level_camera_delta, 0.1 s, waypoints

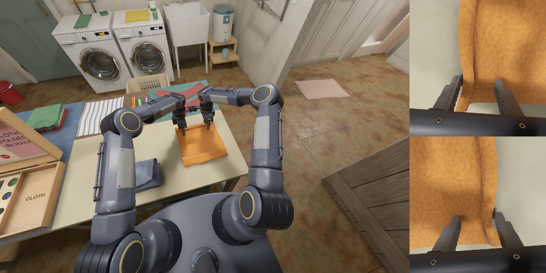R 12 708 569, 2 100 -5, -28 6 96, 50. L -132 708 527, 1 100 -5, 28 -5 -96, 50. Base. Head -16 56. Camera 1556, 0 83 56, 100 0 0

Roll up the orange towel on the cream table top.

R500500501501500500500 L500501501500500501500 B500500500
